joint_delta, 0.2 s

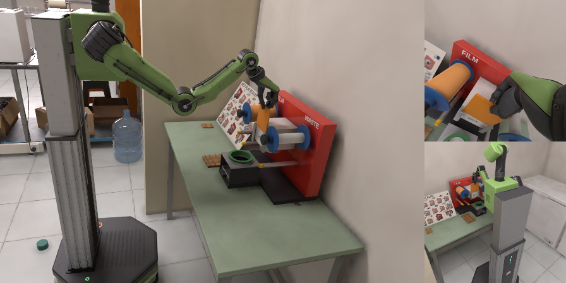R joints 48 -3 83 -92 0, 686 -126 353, 3 4 -100, 100 3 3, 0, tips 14 39 124, 23 53 125, 5 54 125, -10 43 56. Torso joints 781. Base. Camera 211 -1271 775, 20 87 -44, 98 -19 8

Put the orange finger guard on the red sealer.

R496500499505500501t503521491i498488495m500488493r500500500 B500500500
